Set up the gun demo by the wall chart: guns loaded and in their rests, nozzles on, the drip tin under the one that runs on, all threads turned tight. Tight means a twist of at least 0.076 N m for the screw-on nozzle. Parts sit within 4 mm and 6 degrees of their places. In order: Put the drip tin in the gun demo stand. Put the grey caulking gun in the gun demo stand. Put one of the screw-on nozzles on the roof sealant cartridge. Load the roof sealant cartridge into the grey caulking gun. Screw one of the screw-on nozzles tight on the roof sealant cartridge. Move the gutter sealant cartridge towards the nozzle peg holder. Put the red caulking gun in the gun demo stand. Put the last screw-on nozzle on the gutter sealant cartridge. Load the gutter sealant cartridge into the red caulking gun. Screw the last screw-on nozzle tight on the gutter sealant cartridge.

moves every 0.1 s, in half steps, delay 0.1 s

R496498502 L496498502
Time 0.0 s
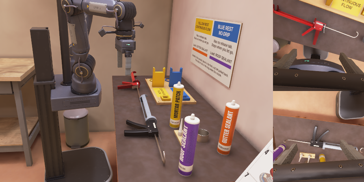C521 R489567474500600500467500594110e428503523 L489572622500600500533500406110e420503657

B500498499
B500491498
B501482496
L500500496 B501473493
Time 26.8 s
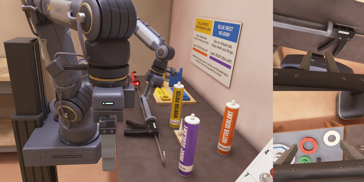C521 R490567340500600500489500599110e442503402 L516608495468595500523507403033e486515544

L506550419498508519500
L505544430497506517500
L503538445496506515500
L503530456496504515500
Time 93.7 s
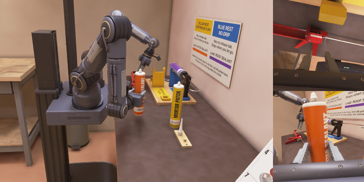C521 R507605509539500592592500461049e485527455 L503616624456590494517502402033e465527654

R496524502 L466536508495504503500e494522528
L478528505
L487518502
L494510501
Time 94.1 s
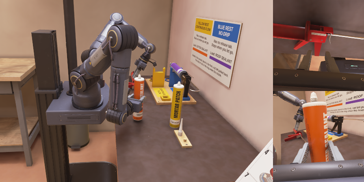C521 R507609509539501592592500461049e488531454 L497623626454588492514499401033e464530658

R497498499502498499500
hold
L497498499
hold
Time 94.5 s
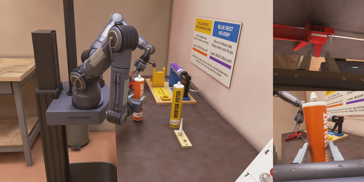C521 R507610509538500592592500462049e488531454 L497624626454588492514499401033e464530658

hold
hold
R499496498
hold
hold
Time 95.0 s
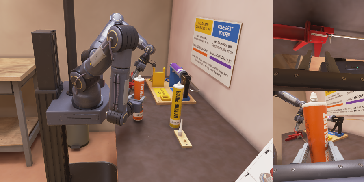C521 R507609508539500592592500461049e488531454 L497624626454588492514499401033e464530658

hold
R498500501
R498504501
R499506503502502499500
R499508503
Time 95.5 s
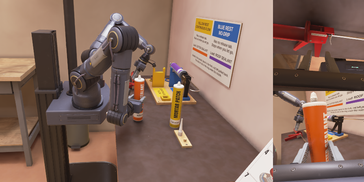C521 R507610509539500592592500461049e489532453 L497624626454588492514499401033e464530658

R496508502
R497508499
R498508501
R498508501
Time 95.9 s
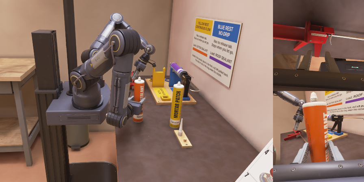C521 R507612509539500592592500461049e490534452 L497624626454588492514499401033e464530658

R498504501
R498498501
hold
R497498499
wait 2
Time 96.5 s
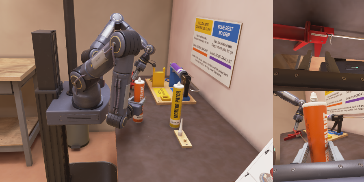C521 R507613509539500592592500461049e491535452 L497624626454588492514499401033e464530658

hold
R497498499500500500527 L491510500
L484522499499500498500
R495498494 L474538497500500496500
R491500487 L470546497
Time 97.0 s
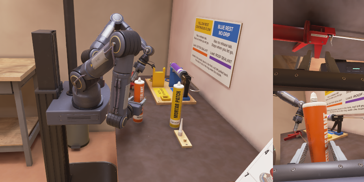C521 R507613508539499592592500461071e491535452 L494628625455589492514499401033e464531659

R487500475 L471546497
R486500467 L476540497
R482498460 L482532496499500498500
R480498461 L486524498
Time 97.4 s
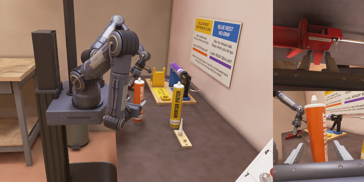C521 R504613503539500592592500461076e489535450 L490636625455589492514499401033e465533661

R486500473 L491516500
R493500490 L493510499
hold
hold
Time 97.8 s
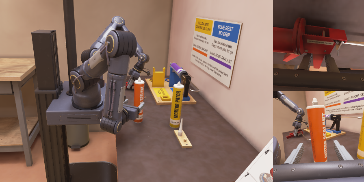C521 R502613498539500592592500461076e487536448 L488640624456589492514498401033e466535662

L498500501500500500467
hold
hold
hold
hold
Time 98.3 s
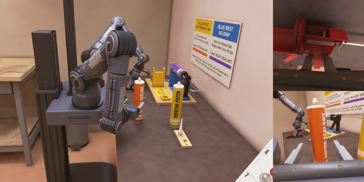C521 R502613498539500592592500461076e487536448 L488640624456589492514498401025e466535662

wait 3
L497492499
L497484499
L498472501
L500466500501500497500
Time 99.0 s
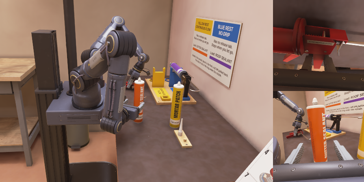C521 R502613499539500592592500461076e487536448 L488639624455589492514498401024e465535662

L506466499505500488500
L512470496510502479500
L520468490512504470500
L526468485511504465500
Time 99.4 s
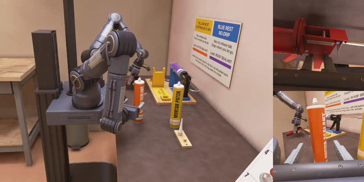C521 R502613499539500592592500461076e487536448 L489633624462592495514500401024e460528659

L532464479512502462500
L537462477512502462500
L540458473512504462500
L542458472511506463500
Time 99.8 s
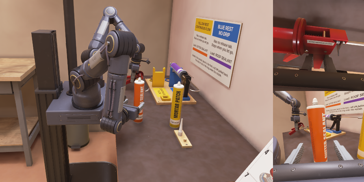C521 R502613498539500592592500461076e487536448 L496626620486599504512505401024e453519652

L543458469511506463500
L544456467509504464500
L546456463508504462500
L550456461508506462500
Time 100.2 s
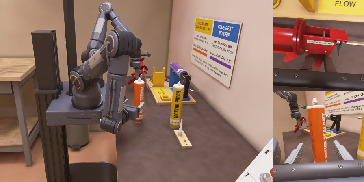C521 R502613498539500592592500461076e487536448 L505617614513599511511510401024e448513645

L553454458506506463500
L554454457504506464500
L559454452503506462500
L559456448502506463500
